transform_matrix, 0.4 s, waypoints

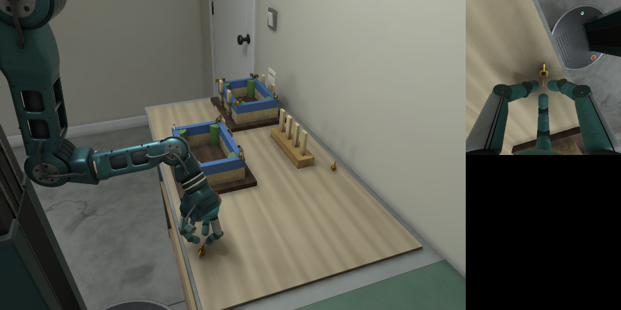R 317 -99 51, -1 0 -100, -53 85 0, 19, tips 0 -18 152, 15 9 152, -15 9 152. Base. Camera 202 -697 709, 26 79 -56, 95 -32 -2
matrix: -0.850 -0.527 -0.007 0.317 -0.527 0.850 -0.003 -0.099 0.008 0.001 -1.000 0.051; gripper: 0.019; thumb: 0.000 -0.018 0.152; index: 0.015 0.009 0.152; middle: -0.015 0.009 0.152
base: 0.000 0.000 0.000

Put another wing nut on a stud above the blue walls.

matrix: -0.848 -0.530 -0.005 0.317 -0.530 0.848 -0.002 -0.099 0.005 0.001 -1.000 0.032; middle: -0.016 0.009 0.152
